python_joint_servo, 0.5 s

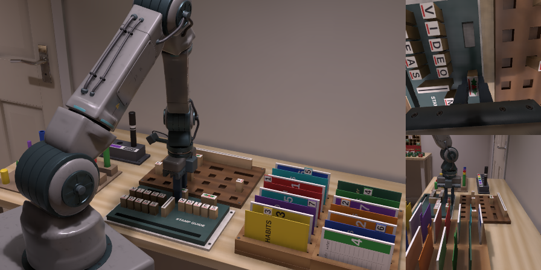R joints -6 42 17 117 -28 25 -68, 475 156 840, 0 0 -100, 92 39 0, 17. Torso joints 559. Base. Camera -271 -719 1532, 63 66 -41, 73 -69 1
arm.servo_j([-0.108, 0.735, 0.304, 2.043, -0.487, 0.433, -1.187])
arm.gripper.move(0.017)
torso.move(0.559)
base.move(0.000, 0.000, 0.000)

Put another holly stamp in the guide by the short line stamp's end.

arm.servo_j([-0.107, 0.735, 0.306, 2.043, -0.490, 0.434, -1.192])
arm.gripper.move(0.032)
